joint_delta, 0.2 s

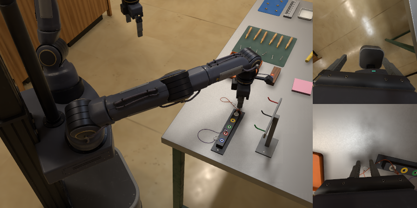R joints 12 67 26 35 -44 83 43, 675 -278 18, 0 0 -100, -62 -79 0, 27. L joints -28 14 -10 96 -17 78 23, 414 160 209, 0 0 -100, 0 -100 0, 110. Torso joints 427. Camera -14 -994 1055, 27 62 -74, 90 -44 -4

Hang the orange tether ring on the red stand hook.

R511487514544487482522500 L500500500501500499500500
